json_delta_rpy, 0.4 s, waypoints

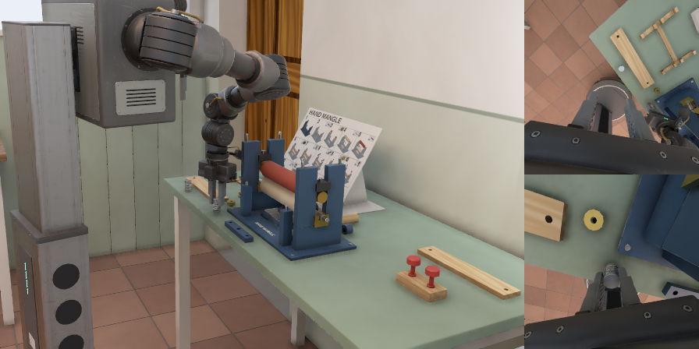R 402 61 40, 0 1 -100, 32 -95 -1, 23. L 417 332 323, 0 0 -100, 48 -88 0, 43. Base. Camera -504 -1303 582, 60 76 -27, 79 -61 3

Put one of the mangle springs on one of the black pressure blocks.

{"right": {"position": {"x": 3.5, "y": -23.9, "z": 117.0}, "rotation": {"roll": 0.2, "pitch": -0.2, "yaw": -1.9}, "grip": 0.10}, "left": {"position": {"x": 0.0, "y": -0.2, "z": 0.3}}}
